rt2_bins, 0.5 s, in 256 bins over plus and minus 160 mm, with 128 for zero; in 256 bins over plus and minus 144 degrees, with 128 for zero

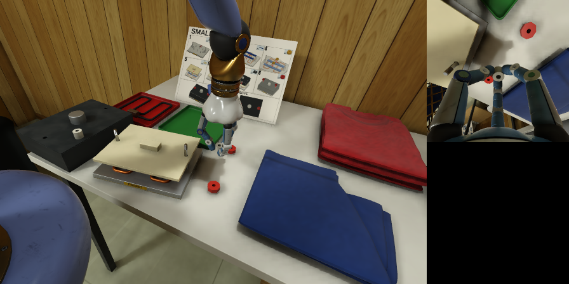R 513 -123 82, 1 0 -100, 20 -98 0, 16, tips 0 -16 146, 15 8 146, -13 7 147. Camera 109 -271 416, 74 30 -60, 42 -90 7

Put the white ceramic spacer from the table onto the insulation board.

0 99 174 173 128 128 128 254 128 130 127 125 127 126 131 127 126
